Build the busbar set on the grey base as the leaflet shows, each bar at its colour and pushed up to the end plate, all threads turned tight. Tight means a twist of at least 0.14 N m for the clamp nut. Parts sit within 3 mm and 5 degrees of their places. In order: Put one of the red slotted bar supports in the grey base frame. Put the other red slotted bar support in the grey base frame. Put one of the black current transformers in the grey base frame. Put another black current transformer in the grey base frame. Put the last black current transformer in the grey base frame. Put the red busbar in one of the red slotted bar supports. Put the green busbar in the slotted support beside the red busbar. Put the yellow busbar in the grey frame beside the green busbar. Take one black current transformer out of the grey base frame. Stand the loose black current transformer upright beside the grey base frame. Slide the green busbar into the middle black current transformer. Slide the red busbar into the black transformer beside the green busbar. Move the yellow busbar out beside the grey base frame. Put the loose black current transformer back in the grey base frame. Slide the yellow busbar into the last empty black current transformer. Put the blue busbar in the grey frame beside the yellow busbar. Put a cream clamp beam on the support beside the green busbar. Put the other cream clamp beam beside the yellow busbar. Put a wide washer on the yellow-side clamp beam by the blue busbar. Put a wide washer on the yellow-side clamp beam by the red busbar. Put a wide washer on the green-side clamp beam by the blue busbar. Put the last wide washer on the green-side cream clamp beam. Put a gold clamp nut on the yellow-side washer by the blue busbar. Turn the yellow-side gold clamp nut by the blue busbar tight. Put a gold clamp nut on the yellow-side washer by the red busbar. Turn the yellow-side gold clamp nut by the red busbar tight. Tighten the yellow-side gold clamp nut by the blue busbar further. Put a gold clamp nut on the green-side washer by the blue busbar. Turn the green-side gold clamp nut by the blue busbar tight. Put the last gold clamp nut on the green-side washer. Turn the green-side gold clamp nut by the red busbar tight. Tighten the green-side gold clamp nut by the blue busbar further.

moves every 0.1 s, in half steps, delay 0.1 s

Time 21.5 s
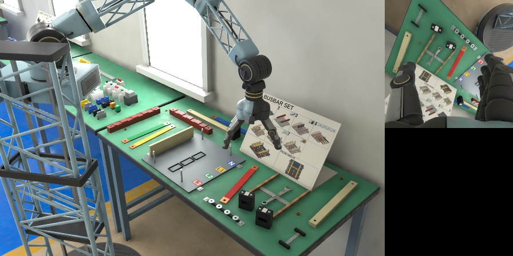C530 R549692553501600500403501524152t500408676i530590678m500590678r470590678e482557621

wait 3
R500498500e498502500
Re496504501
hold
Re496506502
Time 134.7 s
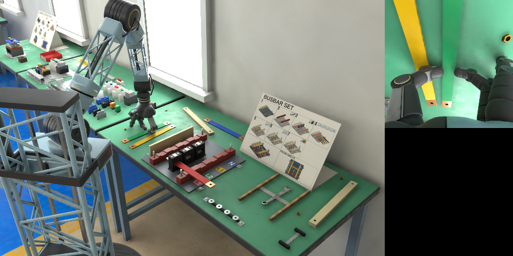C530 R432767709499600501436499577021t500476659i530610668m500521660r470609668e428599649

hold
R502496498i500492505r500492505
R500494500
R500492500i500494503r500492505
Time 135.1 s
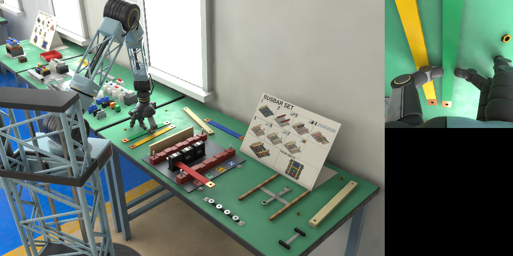C530 R432766708499600501436499577021t500476659i530606671m500521660r470606671e428598649

R500486500
R500468500
R500446500i500495502r500498501
R502424500
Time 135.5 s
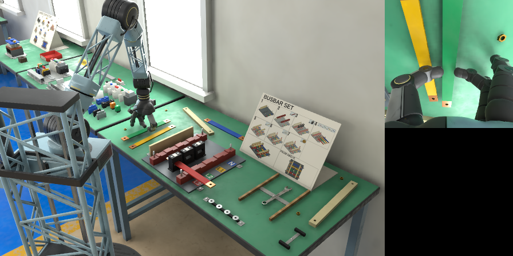C530 R432762708500600500436500577021t500476659i530601674m500521660r470599675e426596647

R505410493500504500500i500495502
R522420471500512500500
R541440446500520500500
R557468428498528500500r500499500
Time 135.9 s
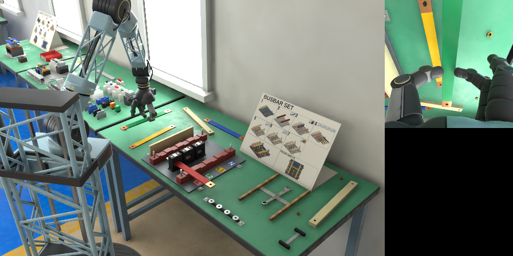C530 R435745704501600500440500580021t500477659i530596676m500521661r470599675e422587635

R566484419498534500500
R568494415500536500500r500498500
R568494415500534500500r500497501
R567494413498534500500
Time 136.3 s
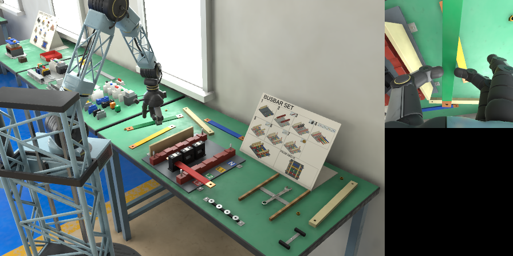C530 R450743684500600500465500594021t500476659i530595676m500521660r470597675e422581621

R568492415498534500500
R568492415498534500500
R566492415500534498500
R566494415500534498500
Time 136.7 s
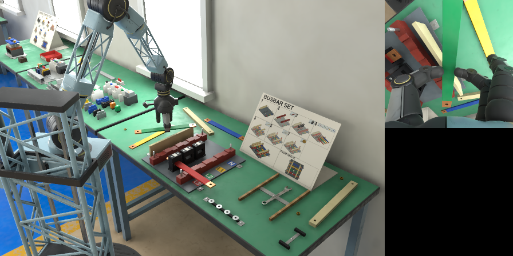C530 R463742668500600500487500599021t500476659i530595676m500521660r470596676e423579614

R565492413498534500500
R568492415498534500500
R568494415498534500500e517500461
R566494415500534500500
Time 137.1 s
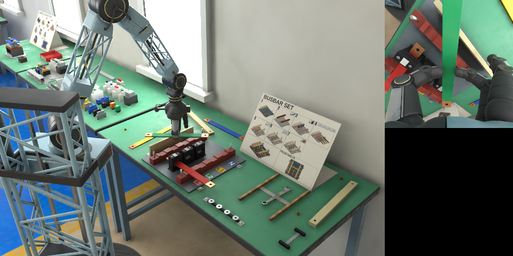C530 R477741649500600500512500599021t500476659i530595676m500521660r470596676e425578606

R568494415500534500500
R568492415498534498500
R566492415498534498500
R566492415500534500500
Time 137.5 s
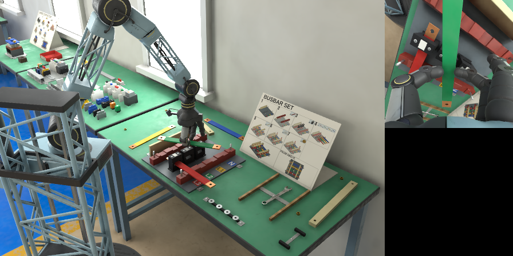C530 R492740631500600499538501593021t500476659i530595676m500521660r470596676e429579599

R568492415500534500500
R568492415498534498500
R568494415498534498500
R568498417500534500500
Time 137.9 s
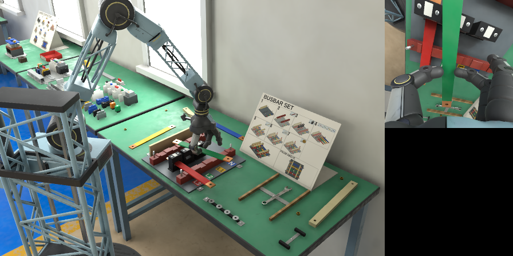C530 R506739612500600499560501580021t500476659i530595676m500521660r470596676e434581593

R564508419500532500500
R546534437500524498500
R527556462498514498500
R512558484498506500500
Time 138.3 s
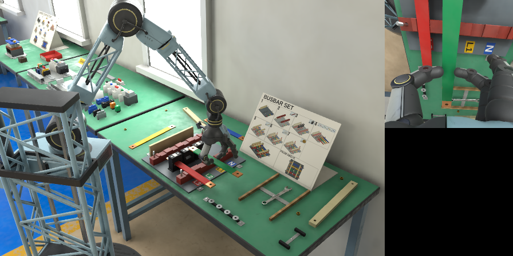C530 R518746596499600500576501565021t500476659i530595676m500521660r470596676e445588588

R504544498
R498522500500500498500
hold
hold
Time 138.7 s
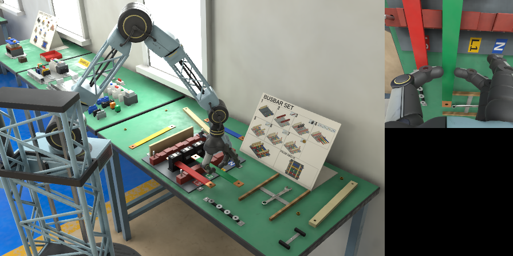C530 R519752595500600499577501564021t500476659i530595676m500521660r470596676e449591589

hold
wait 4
R495506505
R489516509502498500500
R486520514
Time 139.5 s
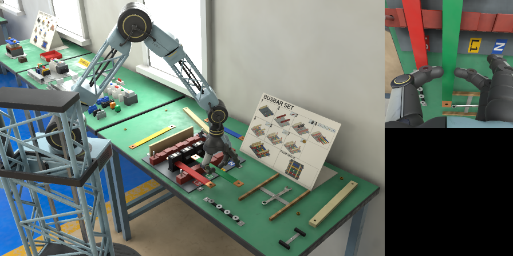C530 R518753595500600499576501564021t500476659i530595676m500521660r470596676e450591589

R486514514
R484506518500500502500
R482502520
R482500520
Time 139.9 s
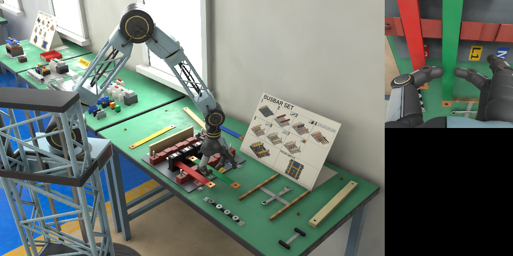C530 R515757599499600500576501565021t500476659i530595676m500521660r470596676e451592591

R486498516502500502500
R491500511504500503500t500516490m500476487r500499501
R495502507507500505500
hold
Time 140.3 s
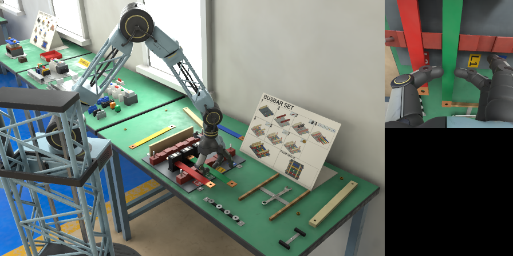C530 R512758603497600502576501565021t500477659i530595676m500521661r470595676e451592590

hold
hold
hold
R498498498501500492500t500512492m500481490
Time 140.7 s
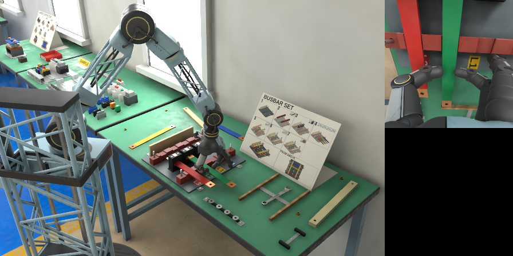C530 R512758603496600503576501565021t500477659i530595676m500521661r470595677e451593589

R498498498500500486500t500504498m500493497
R498496500501500490500t500499500m500500501
R498498502499500496500m500501500
R500498500t500499500
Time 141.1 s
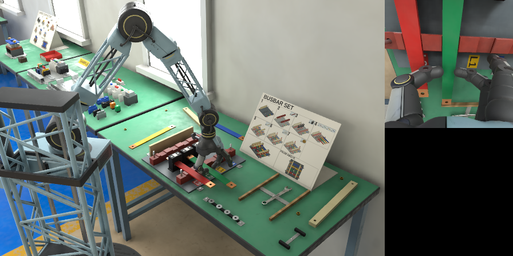C530 R512758603503600504576495565022t500476659i530595676m500521662r470595677e449591590

R500500498t500498500m500502500
R512502484t500497500i500510495m500504499r500510495
R524504471i500519489m500503499r500517491
R530504464t500499499i500520488m500501499r500521487
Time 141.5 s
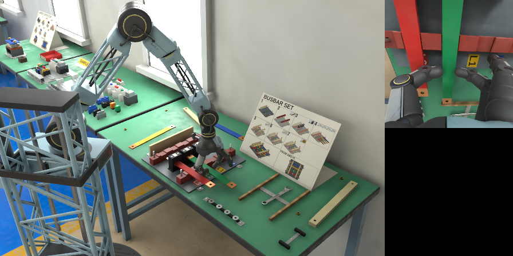C530 R513758602503600503576495565025t500475659i530597675m500523661r470597676e449591589

R530504464t500503499i500520485m500497499r500521484
R528504468t500506500i500513490m500494500
R524504471t500505500r500508493
R514504482t500504500m500500499
